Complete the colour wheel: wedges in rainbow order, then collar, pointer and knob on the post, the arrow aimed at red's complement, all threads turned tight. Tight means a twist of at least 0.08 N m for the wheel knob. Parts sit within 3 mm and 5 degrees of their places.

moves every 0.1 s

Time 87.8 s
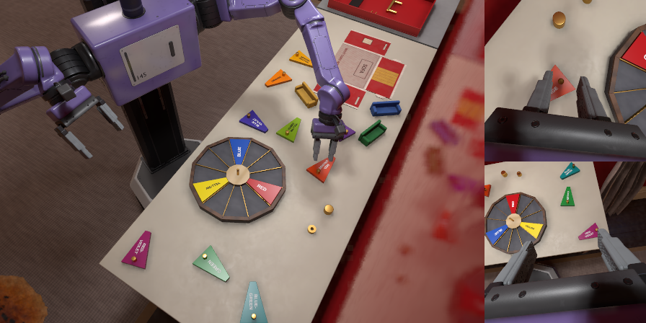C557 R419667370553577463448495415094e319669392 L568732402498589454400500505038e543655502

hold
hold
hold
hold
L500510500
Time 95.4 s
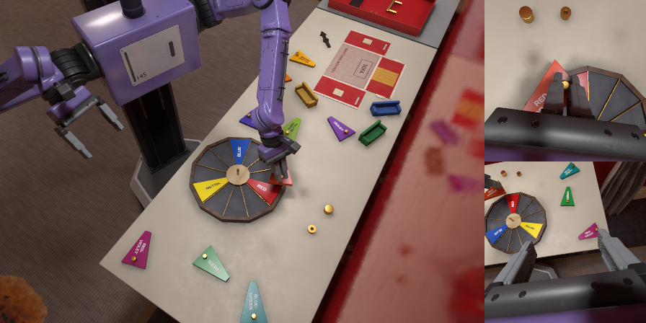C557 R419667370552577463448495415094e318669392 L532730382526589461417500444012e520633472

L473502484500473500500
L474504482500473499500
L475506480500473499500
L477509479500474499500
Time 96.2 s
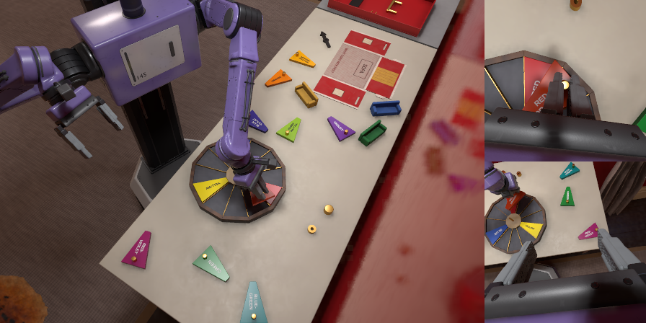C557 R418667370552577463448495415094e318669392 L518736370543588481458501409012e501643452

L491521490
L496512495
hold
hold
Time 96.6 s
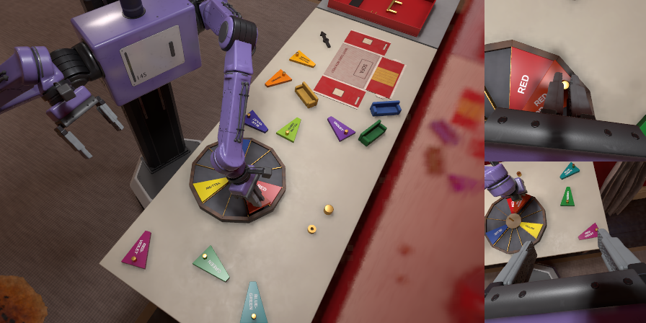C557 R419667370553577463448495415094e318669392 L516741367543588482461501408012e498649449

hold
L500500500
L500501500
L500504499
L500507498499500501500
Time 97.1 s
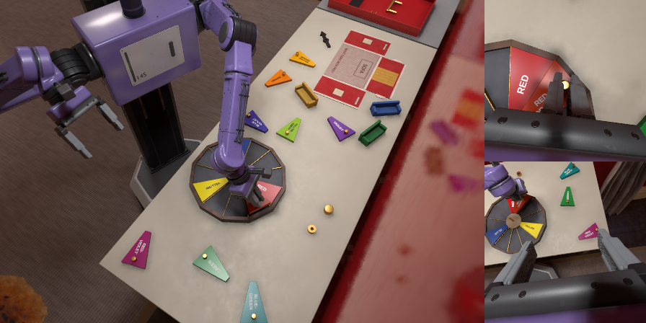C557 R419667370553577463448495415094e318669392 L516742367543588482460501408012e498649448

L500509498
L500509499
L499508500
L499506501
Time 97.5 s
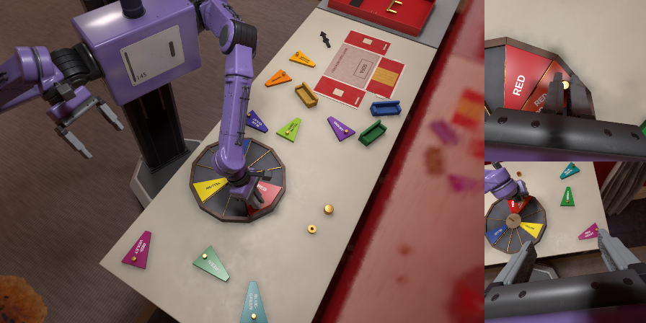C557 R419667370553577463448495415094e318669392 L516745367543589481460500408012e499651448

L499505501
L500505501
L500506501
L500505501
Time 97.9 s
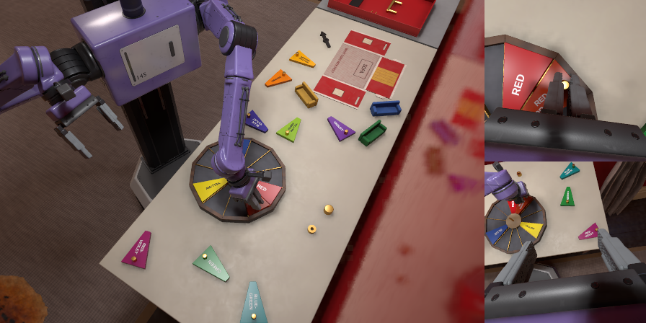C557 R418667371553577463448495415094e318669392 L515746367543589481460500408012e499652448

L500505500
hold
hold
hold
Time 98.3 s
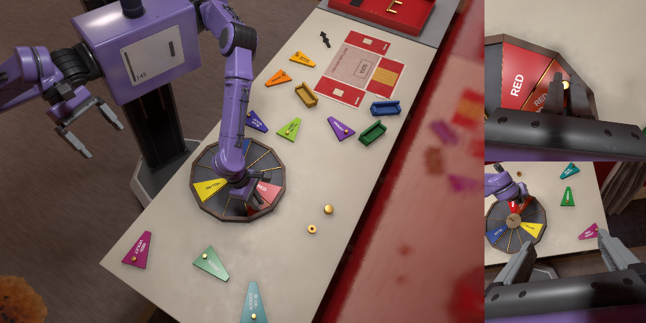C557 R418667371553577463448495415094e318669392 L515747367543588481460500408012e498653447

L500500500500499500517
hold
L500500500
L500500500500500500500
L500493502
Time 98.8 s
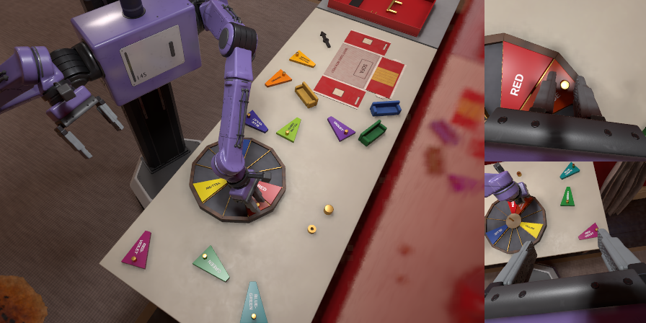C557 R419667370553577463448495415094e318669392 L515747367543589482461500408029e498653447

L501482506e500482505
L504469517500496500500
L508462535500488500500
L513464553500480501500
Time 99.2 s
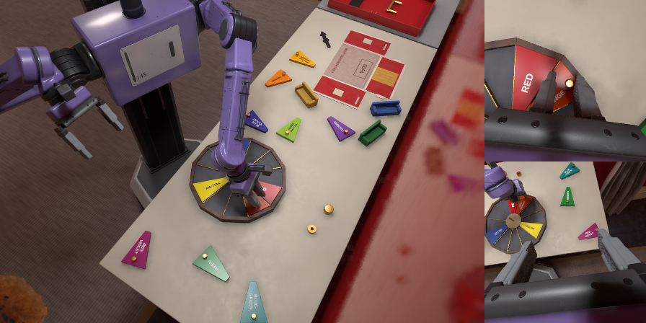C557 R419667370553577463448495415094e318669392 L516740371543588483464500407029e499645450

L515474567500475501500
L517484575501473501500
L518493579501473501500
L518497581501472501509e511468531
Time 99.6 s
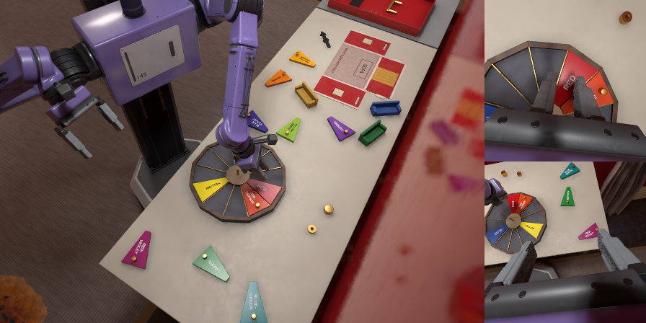C557 R419667371553577463448495415094e318669392 L520734389545589493486499401029e503631460

L518499582501472501500e511471532
L517500582501472501500e511474532
L517500582501472501500e513477534
L517501582501472501500e514479535
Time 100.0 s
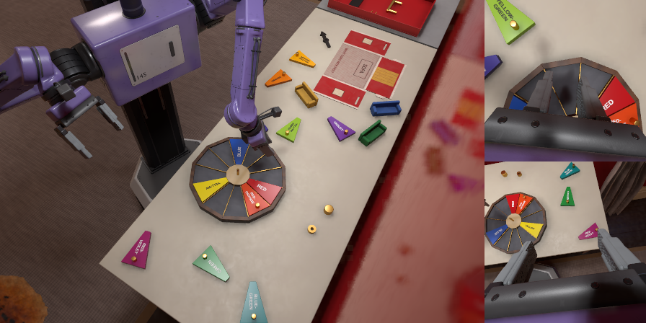C557 R418667370553577463448495415094e318669392 L525733416544589507518499402038e506623470

L517500582501472501500e514481537
L516500581500472501500e514482538
L516500581500472501500e513484540
L515500581500473501500
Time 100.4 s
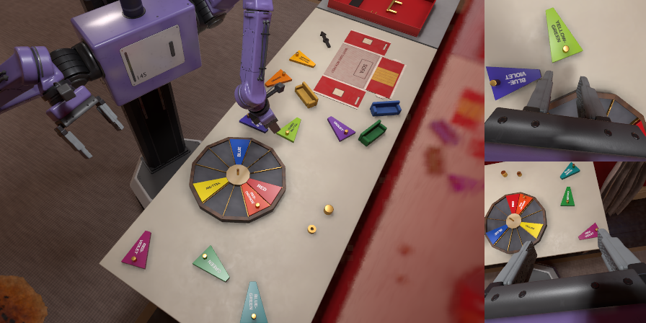C557 R419667370553577463448495415094e318669392 L530733441539590519545499411038e510617481

L515501581500473501500
L515500581500473501500
L515500580500472501500
L515500580500472501500
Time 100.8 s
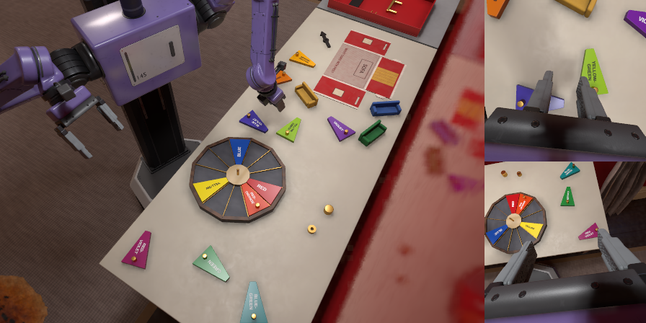C557 R419667370553577463448495415094e318669392 L535733466531591528568499427038e513613496

L515500580500472501500e502492545
L514500580501472501500
L514500580500473501500
L514501579500473501500e491493534
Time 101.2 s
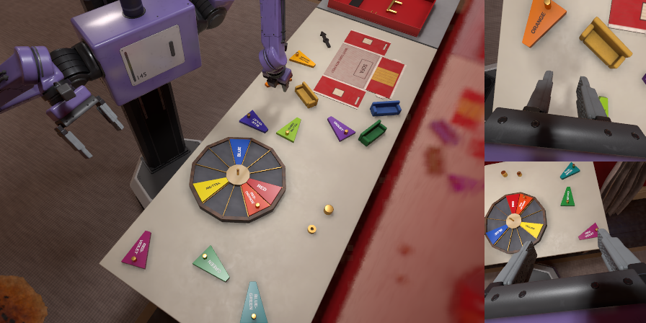C557 R419667371553577463448495415094e318669392 L539733490521591535586500450038e514611510

L514501579500473500500e485491519
L514505578500472500500e486492500
L513509576500473500500e493496487
L513515566500475499500e505504479
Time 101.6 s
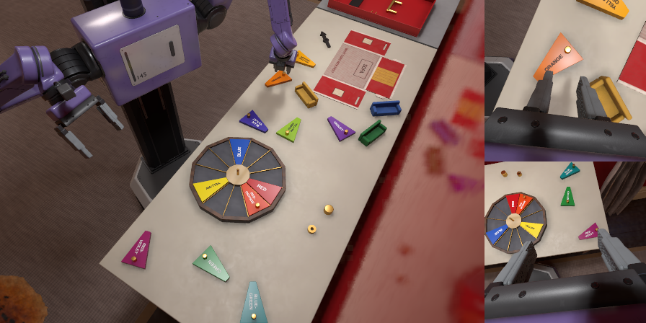C557 R418667371553577463448495415094e318669392 L542735513509592539597501476038e510608514

L510521550501480499500e516511475
L508520533501485499500e519514478
L504515517e514511484
hold
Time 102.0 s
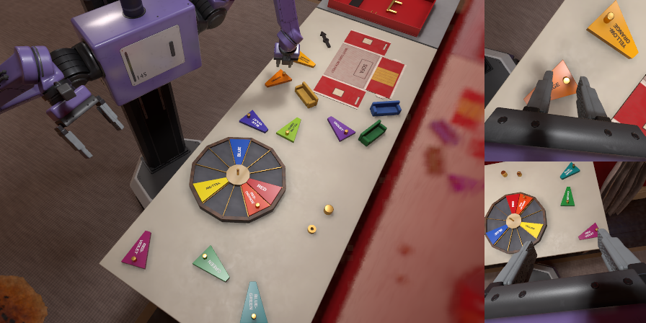C557 R419667371553577463448495415094e318669392 L545741526502592540600500495038e515612508

hold
hold
hold
hold
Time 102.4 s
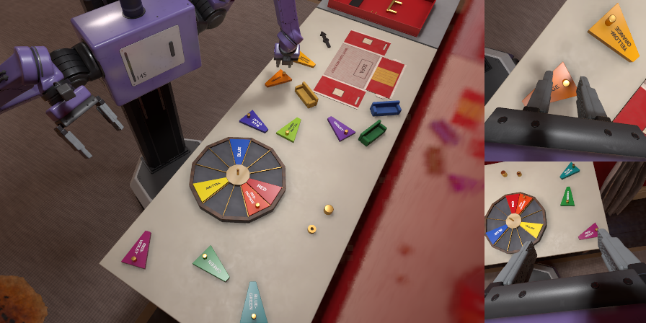C557 R418667371553577463448495415094e318669392 L545741527502592540600500496038e515612507

L502507499
L503514499500501500500
L503523498
L503528498
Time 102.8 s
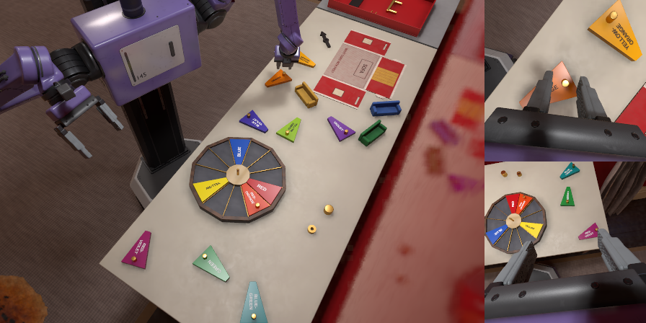C557 R418667371553577463448495415094e318669392 L545745527502591540600500495038e518615506

L502527498
L502522499
L500514500
hold
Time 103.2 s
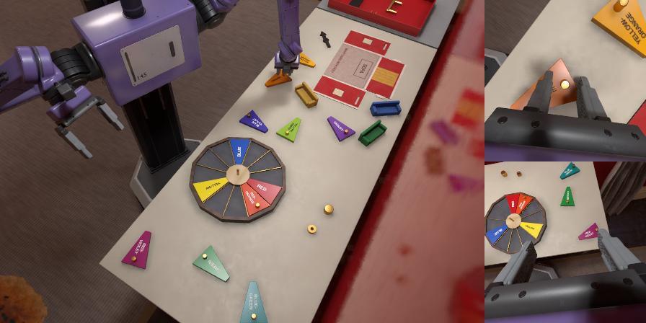C557 R419667370553577463448495415094e318669392 L546752526502591540600500495038e524620501

L500502500
hold
hold
L500500500500500500462
hold
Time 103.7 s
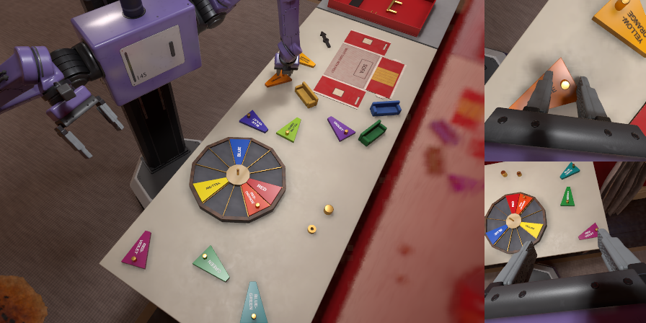C557 R419667371553577463448495415094e318669392 L546753526502592540600500495027e524621501

hold
hold
hold
hold
L499488497
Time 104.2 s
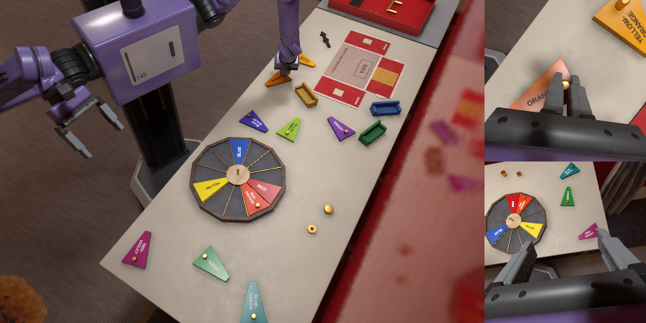C557 R419667371553577463448495415094e318669392 L546753526502591540600500495012e524621501

L498474493500501500500
L496456485500503500500
L492446476500505500500
L487446462500509500500
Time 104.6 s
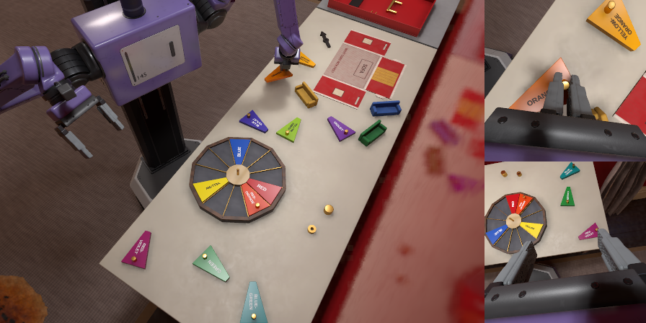C557 R419667371552577463448495415094e319669392 L545740521504592540600499492012e516613505

L483454450500512500500
L480469439500514501500
L478482432500516501500
L477492428500518501500e487497475
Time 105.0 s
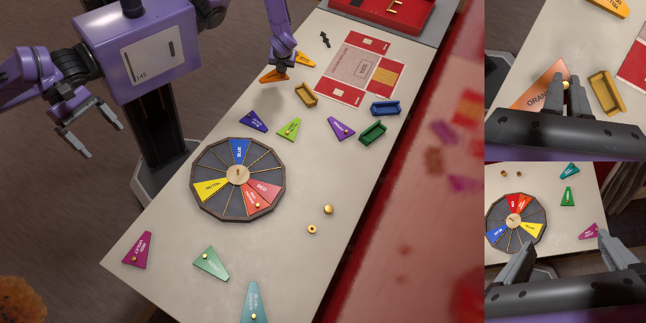C557 R418667371552577463448495415094e319669392 L539730503510591539597499477012e504605506

L476498426500519501500
L476500425499521501500
L476501424499521501500
L476501424499523501500
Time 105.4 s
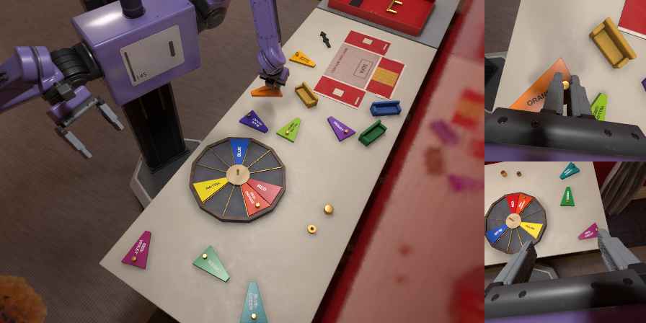C557 R419667370552577463448495415094e318669392 L533730480518591537590500457012e501606496

L476501424499524500500
L475501423499526501500
L475501423499527501500e489511465
L475501422499528501500
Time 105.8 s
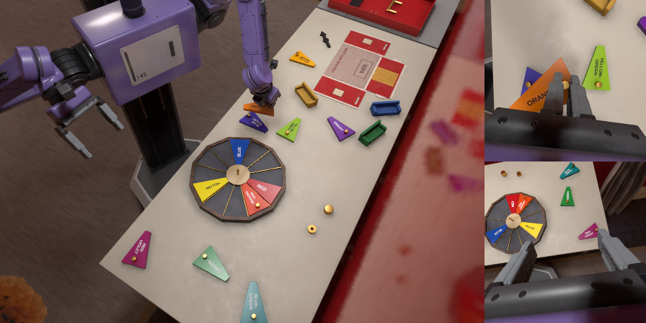C557 R419667371552577463448495415094e318669392 L526730457527591531575500434012e499609486

L475501422499530501500
L475501422499531501500
L475501422499533501500
L475500422499534500500
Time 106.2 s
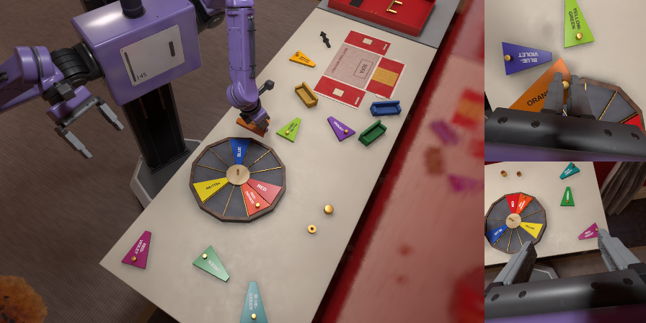C557 R419667371552577463448495415094e318669392 L520730434535592521551500414012e496613475

L475500421499535500500
L474500421499536500500e488520471
L474501421500537501500e490521472
L474501422499538501500
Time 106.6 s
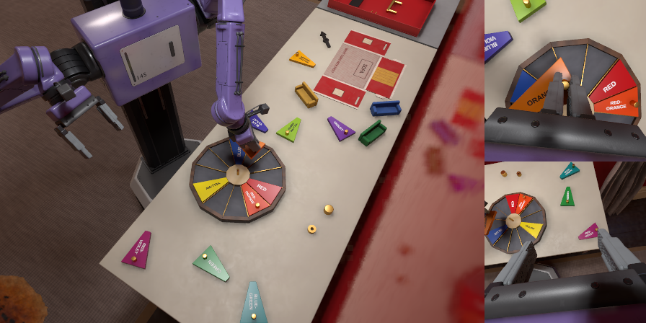C557 R419667370552577463448495415094e318669392 L513729413540591508520500402012e493619466

L474501424499539501500
L474501426499539500500
L475501427499539500500
L476503429499539500500
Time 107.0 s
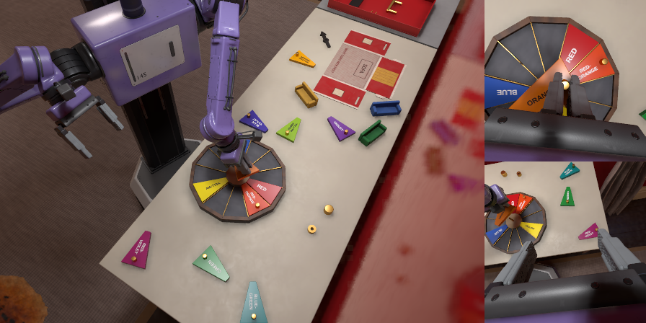C557 R419667371552577463448495415094e318669392 L506730390540592493480501402012e491626459

L476508432499539501500
L477517437499537501500
L479527445499534501500e508545476
L484533458499524500500e506544479
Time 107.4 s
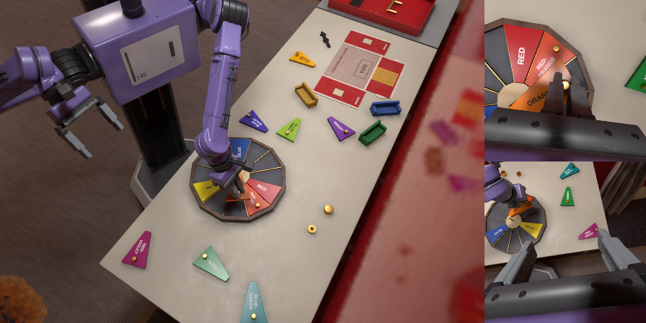C557 R418667370553577463448495415094e318669392 L499735369532592477441501419012e493637452

L490533472499514500500e507540484
L495525485e503527490
hold
hold
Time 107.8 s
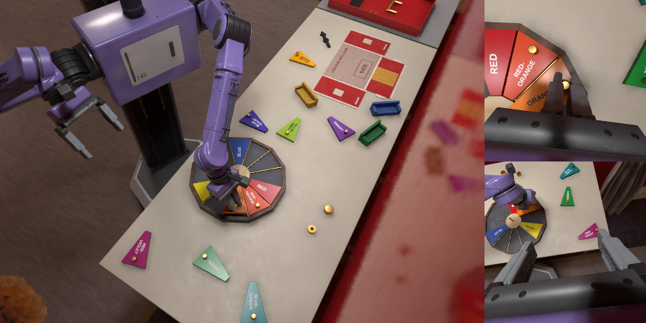C557 R419667370553577463448495415094e318669392 L497742363530592474434500425012e494647448

hold
hold
hold
L501503498
L502506498
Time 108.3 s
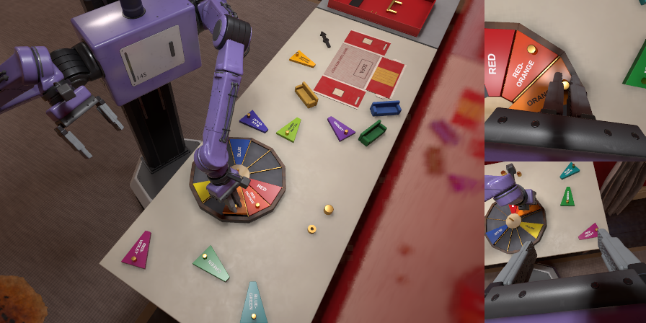C557 R419667370553577463448495415094e318669392 L497742363530592474434500425012e494647448

L502508498
L501509499e505510498
L501508500
L500506501
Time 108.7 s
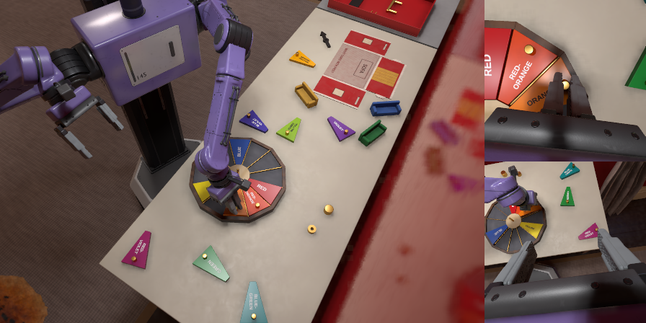C557 R419667370553577463448495415094e318669392 L498745363530592474434500424012e495650447

L500506501
L500506501
L500506500
L500506500
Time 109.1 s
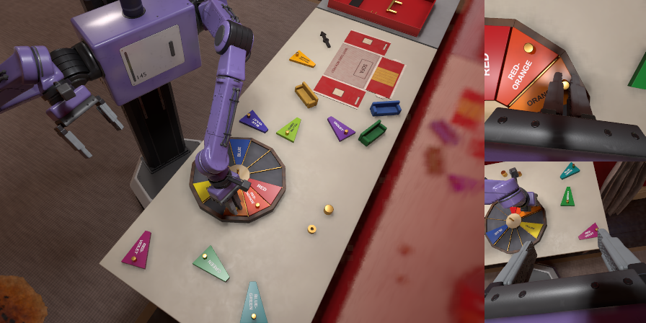C557 R418667371553577463448495415094e318669392 L498747363530592474434500424013e495651447

hold
L500502500
hold
hold
L500501500501500500517
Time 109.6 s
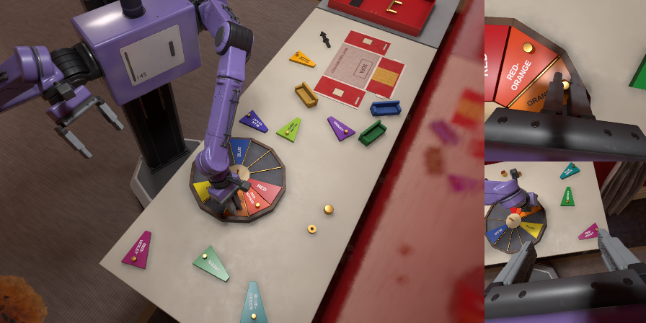C557 R418667371553577463448495415094e318669392 L498747363530592473434500424015e495652447

hold
hold
L500500500
L501494502
L502482505
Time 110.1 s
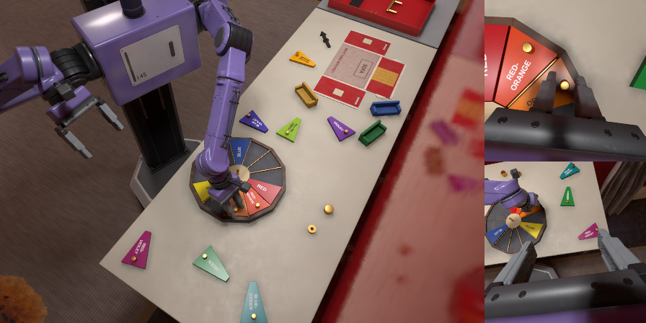C557 R418667371553577463448495415094e318669392 L498748363530592474434500425029e495652446

L507470515500495500500
L512461530500488500500
L518463547500480500500
L523472561500476500500
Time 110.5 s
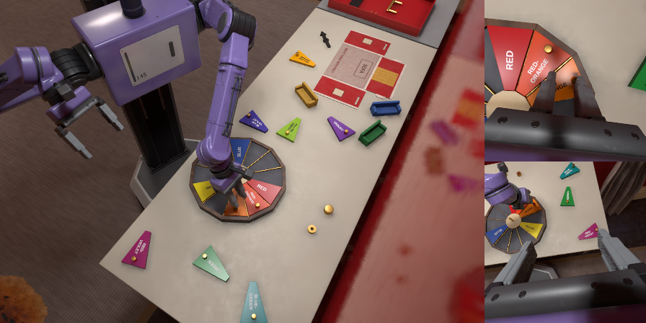C557 R419667370553577463448495415094e318669392 L500739368532592476439500421029e498642451

L526483570500473500500
L528492574500473500500
L529497575501472500509
L529499576501472500500
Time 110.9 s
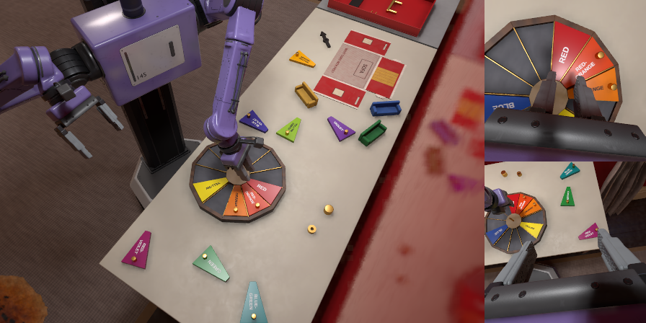C557 R419667370553577463448495415094e318669392 L507734388537592484462499407029e502629461

L528500576501472499500
L528500577501472499500e510476532
L527500577501472499500e509478532
L527500577501472500500e510479533
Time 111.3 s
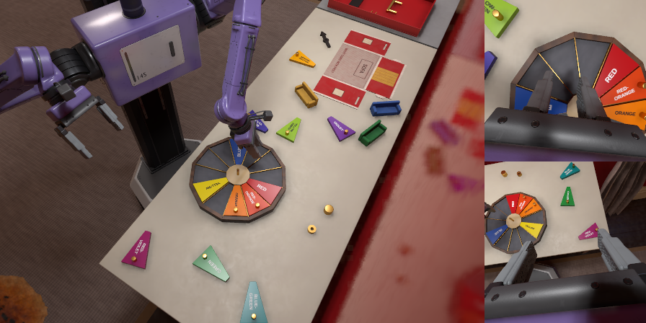C557 R419667370553577463448495415094e318669392 L516734414540591497494500400038e506621471

L527500577501472500500
L527500576501473500500
L526500576501473500500
L526500576501473499500
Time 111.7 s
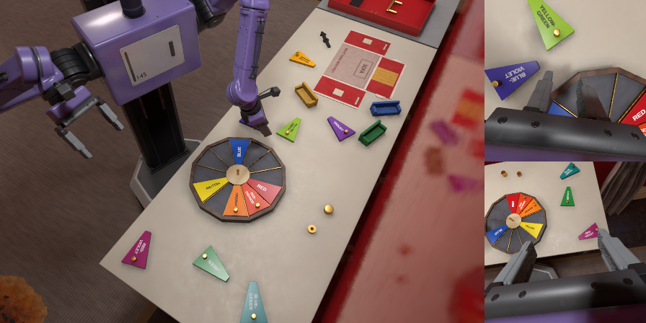C557 R419667370553577463448495415094e318669392 L524733437539592509522500403038e510616482

L526500577501472499500
L526500577501472499500e508489540
L525500576501472500500e506490541
L525500576501472500500
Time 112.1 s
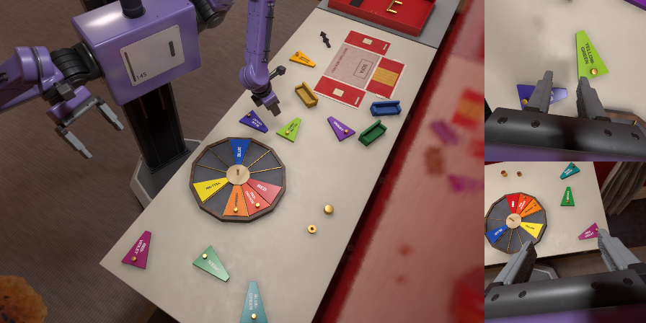C557 R419667370553577463448495415094e318669392 L531733458536591519546500411038e512613495

L524500576501472500500
L525500576501472499500
L525500575501472499500
L524500575501472499500
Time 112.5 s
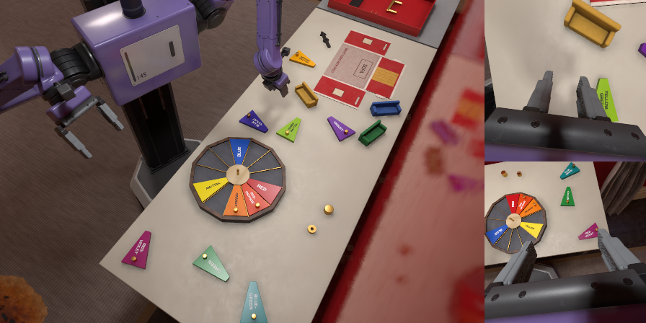C557 R419667371553577463448495415094e318669392 L539733483528591529572500431038e513611508

L524500575501473500500e493494528
L523500575501473500500e488492512
L524499575501473500500e486491497
L525499575501472499500e490494488
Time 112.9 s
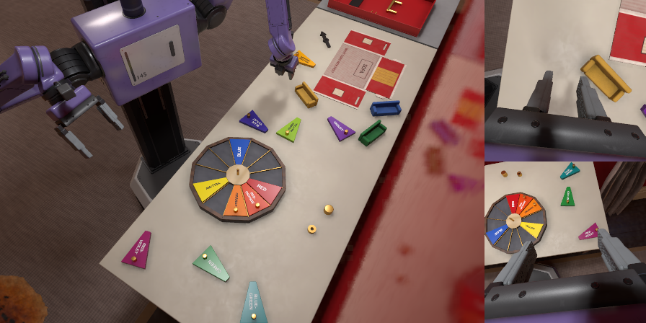C557 R419667371553577463448495415094e318669392 L545734503519591536587501451038e511609515

L525498574501472499500e496498486
L526498575501473499500e504503488
L526498575501473499500e511507491
L526499575501473499500e518511500
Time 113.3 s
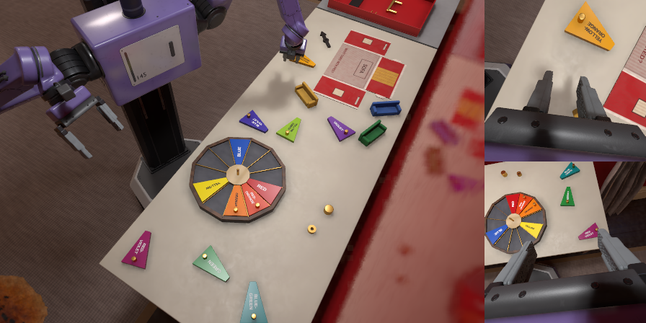C557 R419667370553577463448495415094e318669392 L553734528507591540598501481038e511609512

L525503573502473499500e524517505
L524509571502473499500e530522515
L521515562502476499500e531526518
L516521547501480499500e530527518
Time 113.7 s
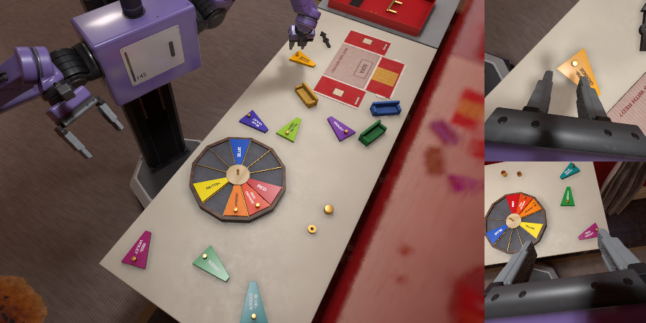C557 R418667370553577463448495415094e318669392 L559736550495591541600501510038e519615516

L509521530501486500500
L504515515
hold
L500502502
